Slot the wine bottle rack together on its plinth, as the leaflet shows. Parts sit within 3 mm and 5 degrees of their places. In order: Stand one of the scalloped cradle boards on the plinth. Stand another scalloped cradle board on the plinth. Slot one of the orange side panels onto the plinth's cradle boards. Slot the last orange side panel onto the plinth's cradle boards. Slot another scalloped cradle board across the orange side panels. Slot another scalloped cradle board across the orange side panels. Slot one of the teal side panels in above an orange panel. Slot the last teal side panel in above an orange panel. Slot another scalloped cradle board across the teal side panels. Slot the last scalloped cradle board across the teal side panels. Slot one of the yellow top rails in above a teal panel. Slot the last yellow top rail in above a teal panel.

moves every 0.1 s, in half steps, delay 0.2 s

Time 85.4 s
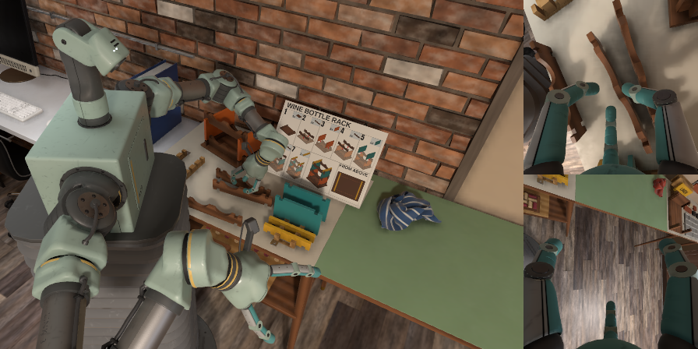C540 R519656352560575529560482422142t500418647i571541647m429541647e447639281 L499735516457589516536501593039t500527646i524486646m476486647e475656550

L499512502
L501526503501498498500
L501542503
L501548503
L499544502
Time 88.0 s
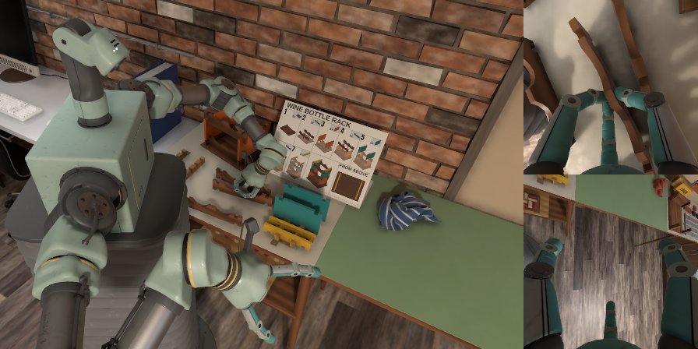C540 R519656352560575529560482422142t500418647i571541647m429541647e447639281 L499746516458589516535500594006t500514645i506492642m495492642e476661548

L498390518500502500500
L497378537500504500500
L497374561500508500500
L497380583502510501500
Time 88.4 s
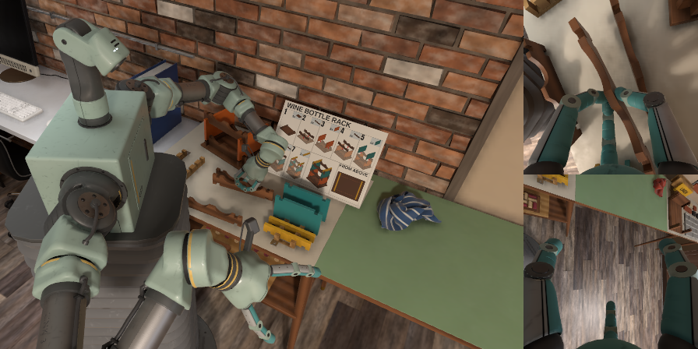C540 R519656352560575529560482422142t500418647i571541647m429541647e447639281 L499736517458589516535500594006t500514645i506492642m495492642e475656550

L497388597502512501500
L497394604502512501500
L496400609500514500500
L497404614500514500500
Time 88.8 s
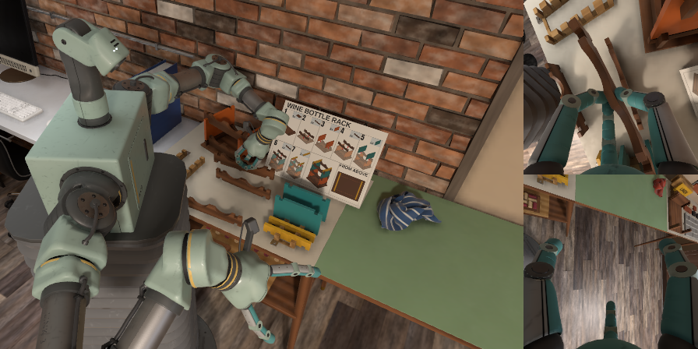C540 R519656352560575529560482422142t500418647i571541647m429541647e447639281 L499718528459589519540499592006t500514645i506492642m495492642e469643557

L495410620503514499500
L497420626503516499500
L496432630503516499500
L497450636503518499500
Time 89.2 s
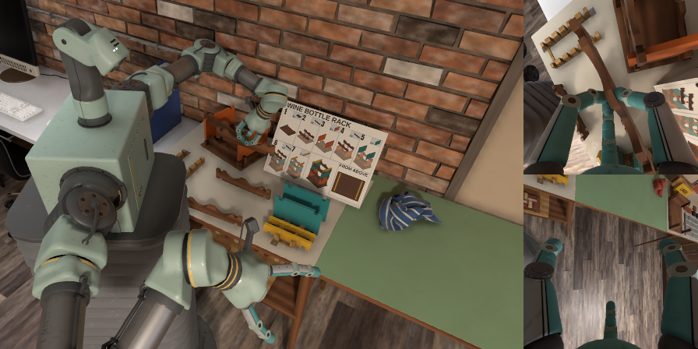C540 R519656352560575529560482422142t500418647i571541647m429541647e447639281 L499703545460589521546499589006t500514645i506492642m495492642e460633562

L495466642503518499500
L496486645503518499500
L497502646503518499500
L496518645503518499500
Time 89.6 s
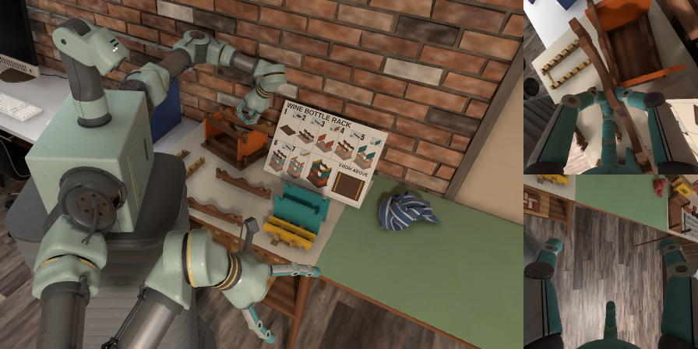C540 R519656352560575529560482422142t500418647i571541647m429541647e447639281 L499695566463589526554498584006t500514645i506492642m495492642e452629565

L497528643503518499500
L496542633503518499500
L498550617503516499500
L499554584503512499500
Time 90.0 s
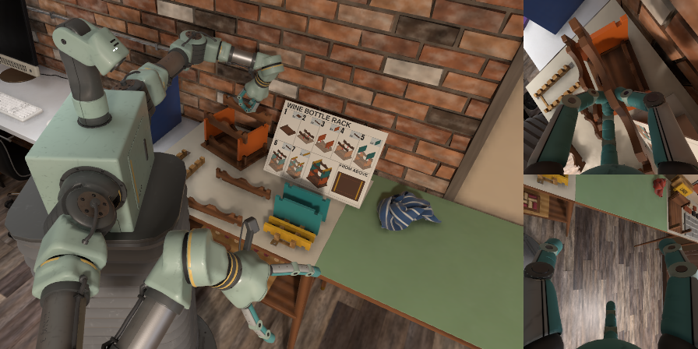C540 R519656352560575529560482422142t500418647i571541647m429541647e447639281 L499697589465589529561498579006t500514645i506492642m495492642e450630566

L500550550
L499536523
hold
hold
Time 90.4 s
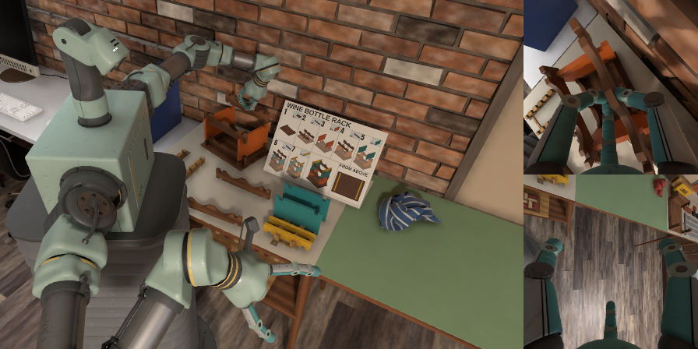C540 R519656352560575529560482422142t500418647i571541647m429541647e447639281 L499705604467589532566497575006t500514645i506492642m495492642e452634565

hold
hold
hold
hold
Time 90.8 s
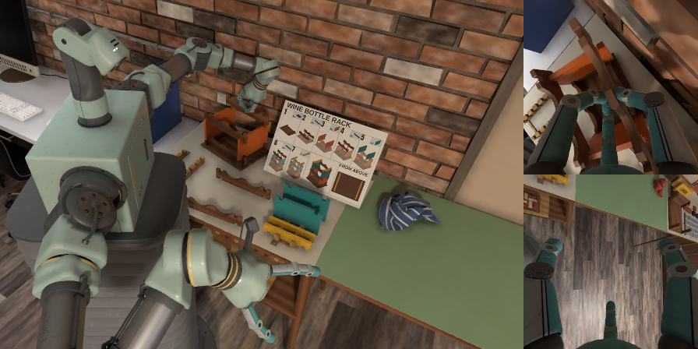C540 R519656352560575529560482422142t500418647i571541647m429541647e447639281 L499708606468589533567497574006t500514645i506492642m495492642e453635565

L498496496
hold
hold
L498496496
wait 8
L499502497
L501506496501500498500
L501510496
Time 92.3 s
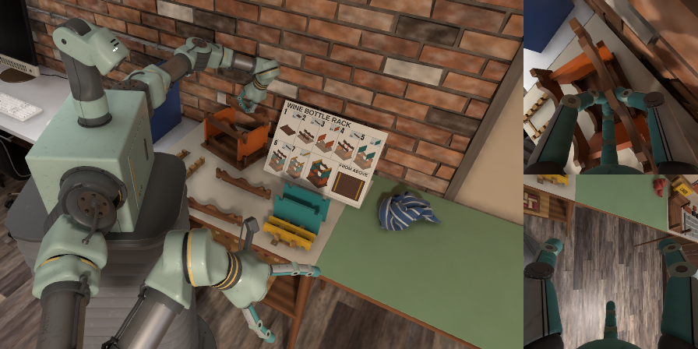C540 R519656352560575529560482422142t500418647i571541647m429541647e447639281 L499708605468589533567497574006t500514645i506492642m495492642e453635565

L499510497
L497510498
L497510498
L497510498
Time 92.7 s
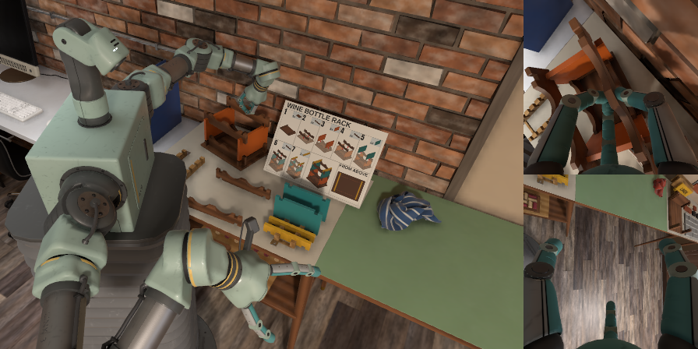C540 R519656352560575529560482422142t500418647i571541647m429541647e447639281 L499709605468589533567496574006t500514645i506492642m495492642e453636565

L498510499
L498512499
L498512499
L497512498
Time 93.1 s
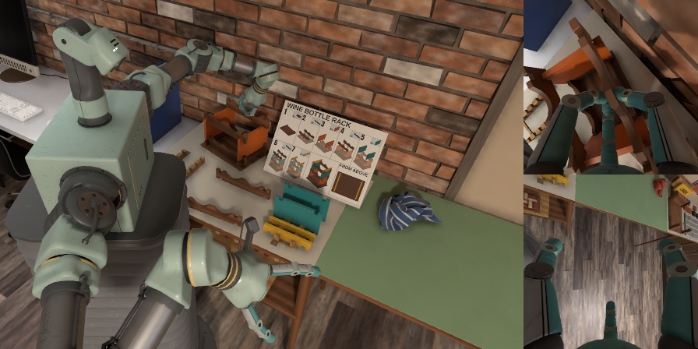C540 R519656352560575529560482422142t500418647i571541647m429541647e447639281 L499712605468589533567496574006t500514645i506492642m495492642e453637565

L497510498
L497510498
L497510498
hold
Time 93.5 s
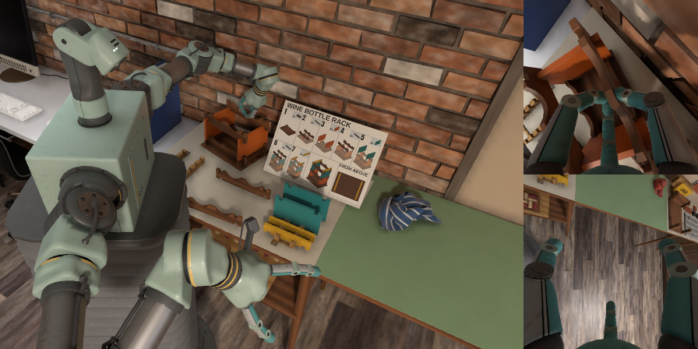C540 R519656352560575529560482422142t500418647i571541647m429541647e447639281 L499714605468589533567496574006t500514645i506492642m495492642e454638564

hold
hold
hold
L496500499
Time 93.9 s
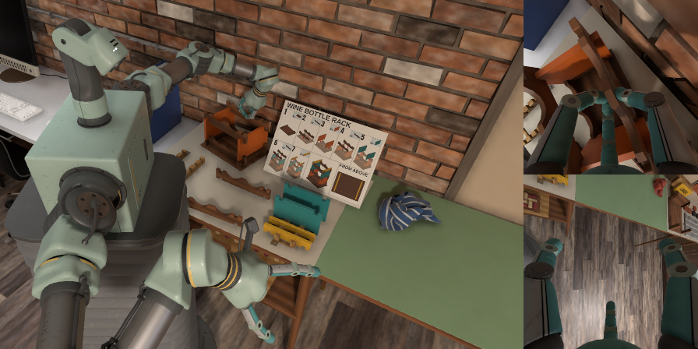C540 R519656352560575529560482422142t500418647i571541647m429541647e447639281 L499715605468589533567496574006t500514645i506492642m496492642e454638564

hold
hold
hold
L498498499
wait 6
Li479517481m521518480
Lt500481489i484513486m516514486
Lt500493497i496505496m504505496
Lt500501500i503500500m497500500
Lt500502500i505499500m495499500
Lt500503499i505498500m494499500
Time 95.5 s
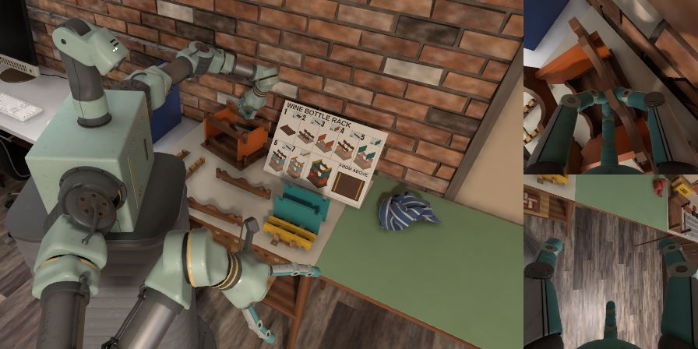C540 R519656352560575529560482422142t500418647i571541647m429541647e447639281 L499715605468589533567496574007t500515646i507492642m495492642e454638564

Lt500503499i505498500m494498500
Lt500511500i513495503m485495503
Lt500509501i512496504m485495504
Li511497503
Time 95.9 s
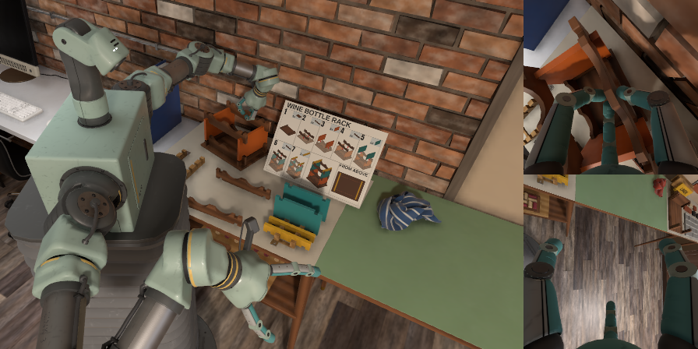C540 R519656352560575529560482422142t500418647i571541647m429541647e447639281 L499715605468589533567496574017t500519645i512490642m489490642e454638564

Lt500502501i506498502
L498492499i503499501
L497474498
L496452499
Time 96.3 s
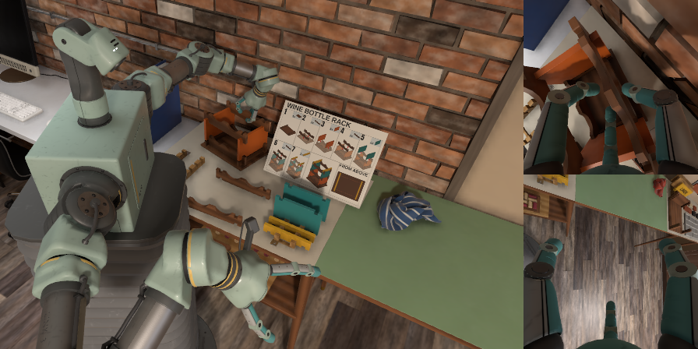C540 R519656352560575529560482422142t500418647i571541647m429541647e447639281 L499715605468589533567496574040t500527646i524486646m476486646e454638564

L497416498500502500500m501500500
L500390493500506500500
L510388471502522501500
L523408445502540501500
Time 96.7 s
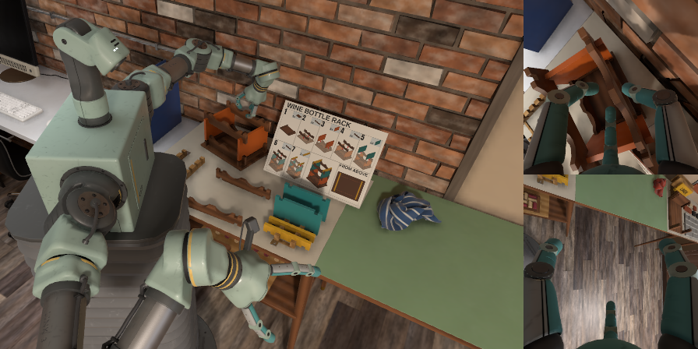C540 R519656352560575529560482422142t500418647i571541647m429541647e447639281 L499708605469589533567496574040t500527647i524486646m476486646e453636565

L536446418503560502500
L548480402503574502500
L553506391503584502500
L555520387502588501500
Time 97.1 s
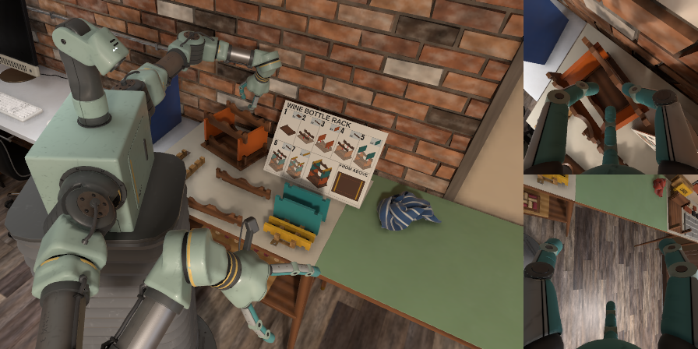C540 R519656352560575529560482422142t500418647i571541647m429541647e447639281 L503695597476588540581496558040t500527647i524486646m476486646e448630566

L554526385502590501500
L554528385501590503500
L554528385502590501500
L553528386502590501500
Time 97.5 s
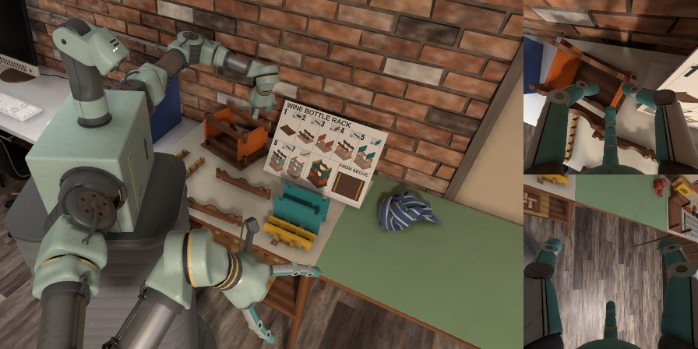C540 R519656352560575529560482422142t500418647i571541647m429541647e447639281 L514698578499587549600496509040t500527647i524486646m476486646e447631566

L553528386500588500500
L554528389500588500500e526504491
L555528387500590500500e532502488
L554530389501590498500
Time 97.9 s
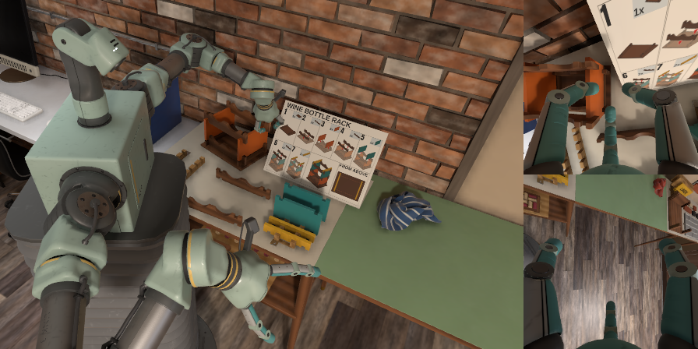C540 R519656352560575529560482422142t500418647i571541647m429541647e447639281 L523703561521587545593497463040t500527647i524486646m476486646e451632566

L555530390501590498500
L555530390501590498500
L555528390501590498500
L555528390502590497500
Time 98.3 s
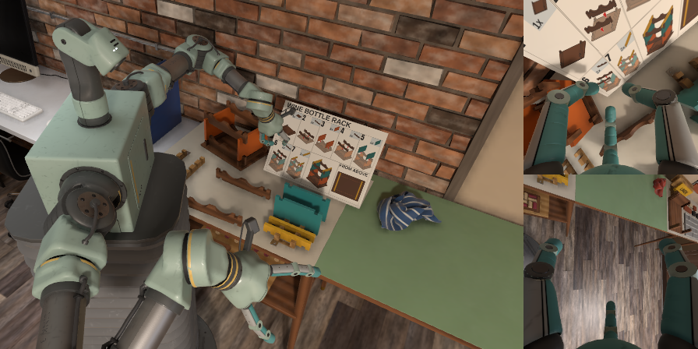C540 R519656352560575529560482422142t500418647i571541647m429541647e447639281 L533708544539586531565498424040t500527647i524486646m476486646e455633564

L557528391502590497500
L557528391502590497500
L559528392501590498500e559506470
L558528394499588497500e565502465
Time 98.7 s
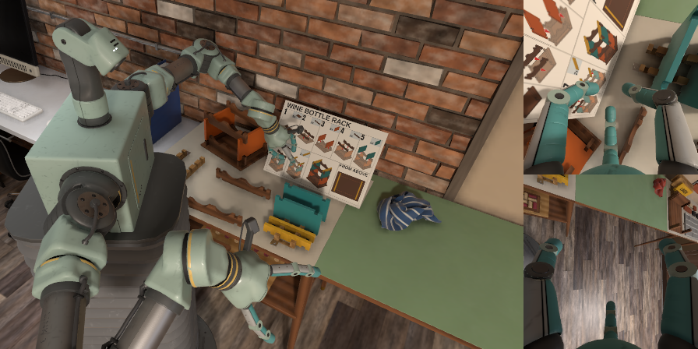C540 R519656352560575529560482422142t500418647i571541647m429541647e447639281 L543713527550586511522499403040t500527647i524486646m476486646e462635561

L556528396499586497500
L555524402501582496500
L546518418501568496500
L534514439501552496500
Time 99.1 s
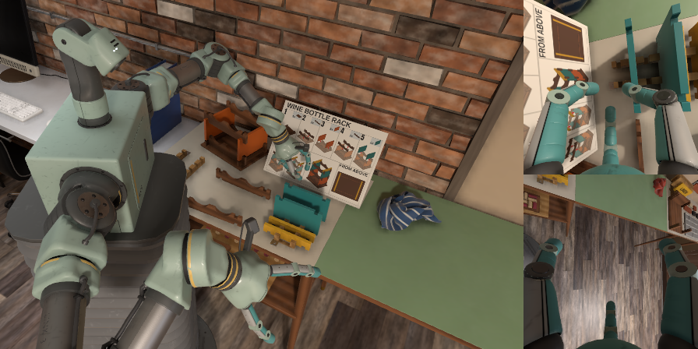C540 R519656352560575529560482422142t500418647i571541647m429541647e447639281 L551717512551586490482499402040t500527647i524486646m476486646e469636557

L519508462499532497500
L509502480
L502498494500508500500
hold
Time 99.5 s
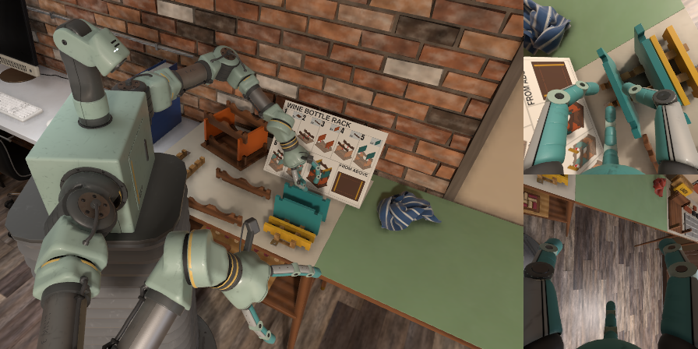C540 R519656352560575529560482422142t500418647i571541647m429541647e447639281 L556720502547585477456500410040t500527647i524486646m476486646e477636552

hold
L498498499
hold
hold
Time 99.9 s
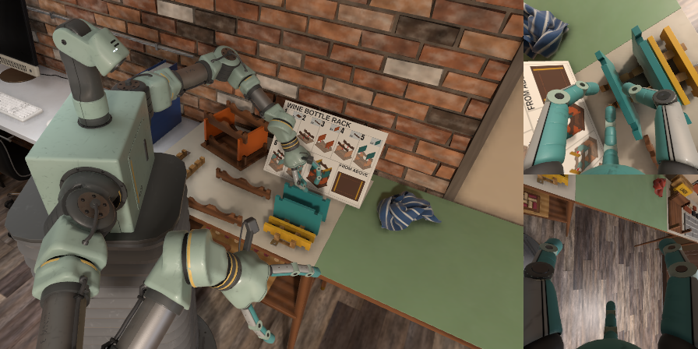C540 R519656352560575529560482422142t500418647i571541647m429541647e447639281 L557720501547585476454500411040t500527647i524486646m476486646e478636551

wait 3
L496498502
L495498504
hold
L494498501
hold
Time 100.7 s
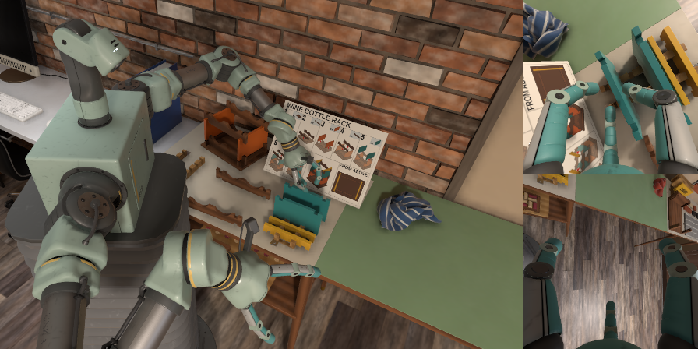C540 R519656352560575529560482422142t500418647i571541647m429541647e447639281 L557720501547585476454500411040t500527647i524486646m476486646e478636551

hold
L497498501
hold
L500506500
L501518498
L501532498
